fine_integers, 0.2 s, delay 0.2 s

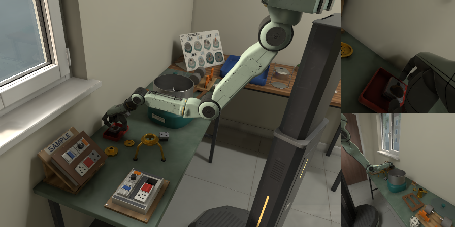R 674 322 853, 7 3 -100, 92 38 7, 33, tips 21 20 132, 23 91 132, 8 54 78, -13 51 69. Base. Camera -336 999 1700, 57 -63 -53, -72 -70 5
67383,32241,85287,17220,25761,927,3301,2080,2016,13213,2263,9059,13224,828,5397,7786,-1348,5150,6890,0,0,0

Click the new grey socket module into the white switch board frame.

65919,31015,90553,16438,25443,2950,3515,1880,1916,13513,2044,9436,13649,828,5299,8799,-1347,4961,7756,-2,0,0
